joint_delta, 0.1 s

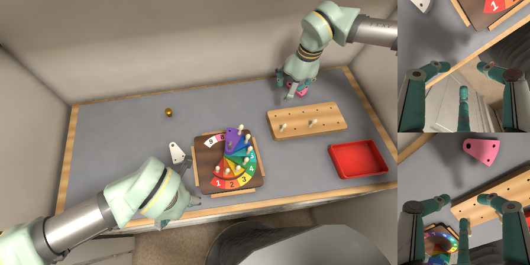R joints 108 28 -121 69 -94 91 -14, 605 -238 112, -2 -1 -100, -93 -36 2, 55, tips 0 -36 146, 31 18 146, -31 17 146. L joints 110 51 -107 132 -111 96 -58, 372 217 124, 0 -1 -100, -28 -96 1, 55, tips 0 35 147, 30 -18 146, -31 -18 146. Torso joints 298. Base. Camera 284 151 683, 43 -9 -90, -30 -95 -5

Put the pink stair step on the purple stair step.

R461523498429495484716501t500500500i499499500m499500500 L500500500500500500500499i500500500m501500500 B500500500
